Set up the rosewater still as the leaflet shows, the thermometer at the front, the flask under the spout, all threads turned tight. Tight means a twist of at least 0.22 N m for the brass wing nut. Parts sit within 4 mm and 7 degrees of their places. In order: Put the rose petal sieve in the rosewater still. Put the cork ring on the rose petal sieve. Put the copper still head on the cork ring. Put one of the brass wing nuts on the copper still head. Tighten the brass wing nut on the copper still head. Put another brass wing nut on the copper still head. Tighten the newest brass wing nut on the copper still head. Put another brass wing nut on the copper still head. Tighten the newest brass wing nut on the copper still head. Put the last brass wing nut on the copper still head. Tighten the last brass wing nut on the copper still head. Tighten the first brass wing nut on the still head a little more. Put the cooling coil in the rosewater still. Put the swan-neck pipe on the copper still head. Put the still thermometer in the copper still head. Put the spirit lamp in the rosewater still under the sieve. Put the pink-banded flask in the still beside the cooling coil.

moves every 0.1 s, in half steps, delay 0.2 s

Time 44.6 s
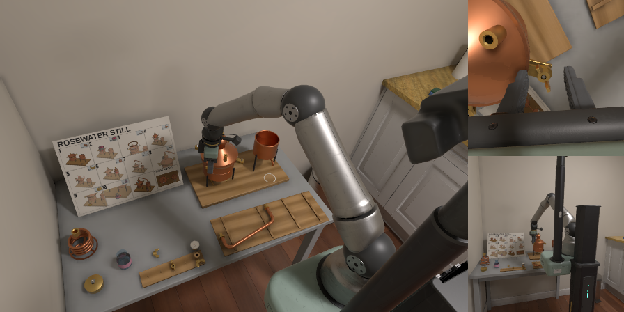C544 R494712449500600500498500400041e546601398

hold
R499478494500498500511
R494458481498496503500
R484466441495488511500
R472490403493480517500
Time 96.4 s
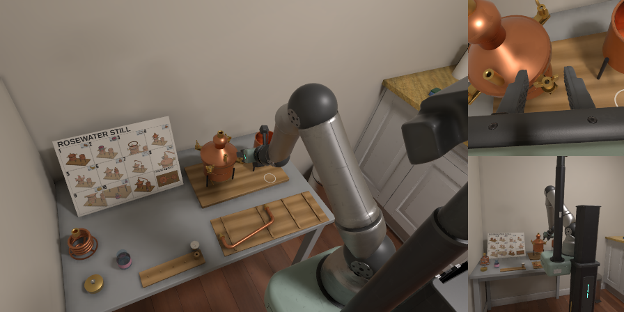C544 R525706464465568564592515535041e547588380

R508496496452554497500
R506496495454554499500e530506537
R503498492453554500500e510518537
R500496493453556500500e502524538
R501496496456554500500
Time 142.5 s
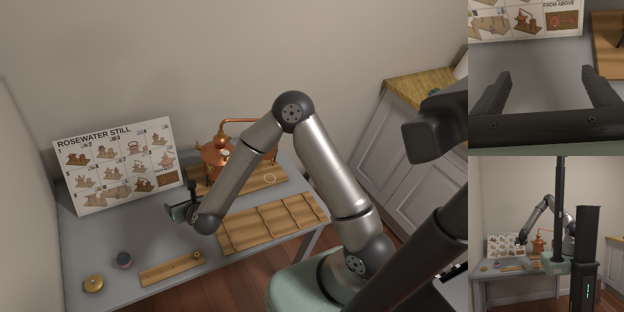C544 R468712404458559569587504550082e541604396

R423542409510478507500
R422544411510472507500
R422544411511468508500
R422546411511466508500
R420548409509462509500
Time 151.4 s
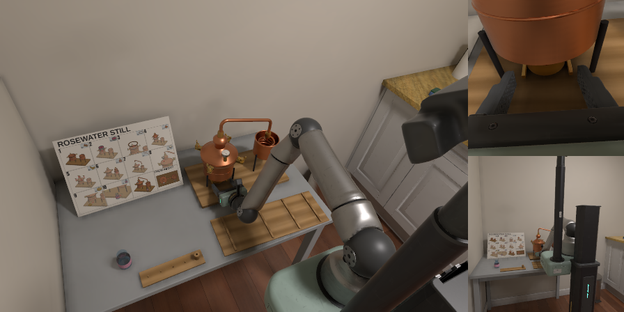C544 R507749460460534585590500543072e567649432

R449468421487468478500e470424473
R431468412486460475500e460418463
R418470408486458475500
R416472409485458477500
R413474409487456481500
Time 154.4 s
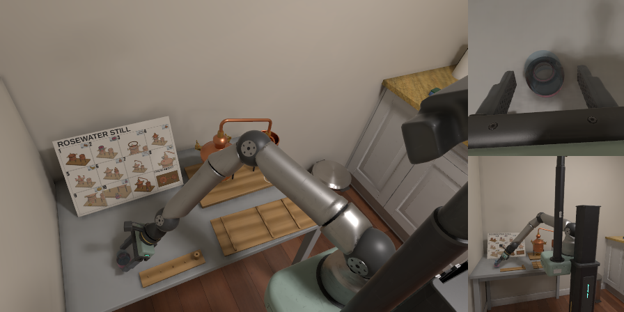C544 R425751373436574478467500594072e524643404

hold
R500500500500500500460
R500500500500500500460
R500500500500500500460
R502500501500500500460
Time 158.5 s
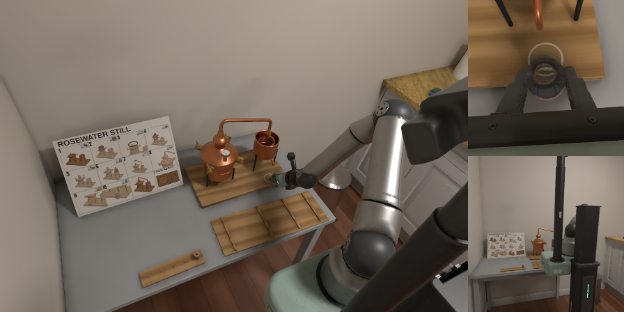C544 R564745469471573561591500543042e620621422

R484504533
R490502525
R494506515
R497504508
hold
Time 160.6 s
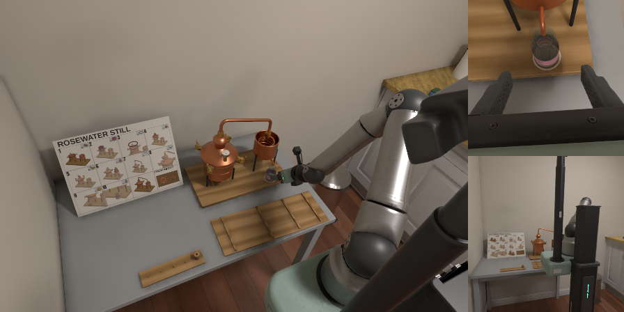C544 R567730462472574561591500542080e621608414

R510468475e505466466
R504486491e502486484
Re500498497
hold
hold
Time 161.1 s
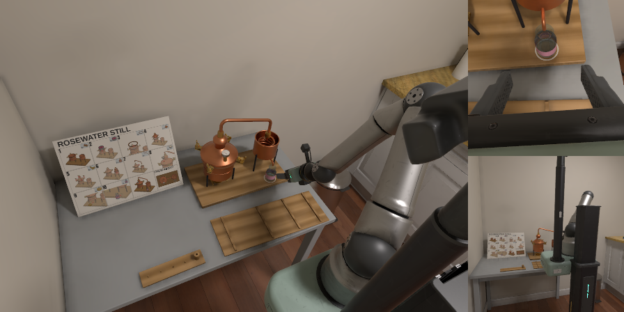C544 R570721456471574561591500542080e622596403

hold
hold
hold
hold
hold
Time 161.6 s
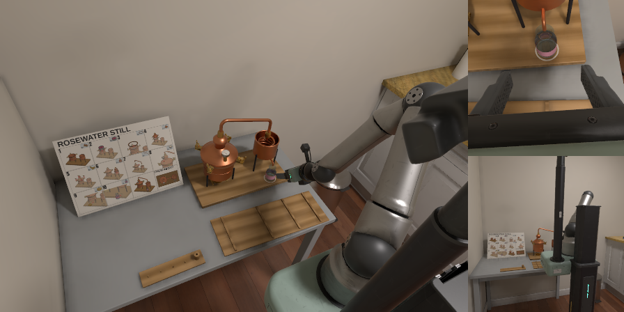C544 R570721456471574561591500543080e622596403

hold
hold
hold
hold
hold
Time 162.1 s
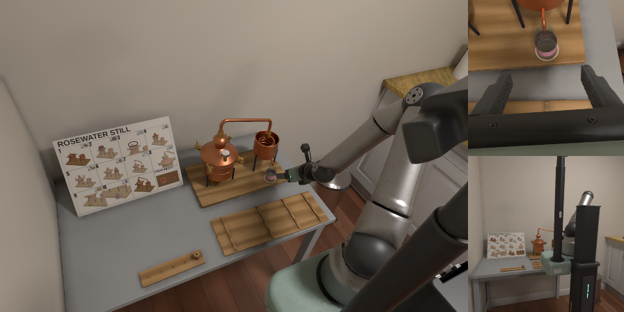C544 R570721456471574561591500543080e622596403

done
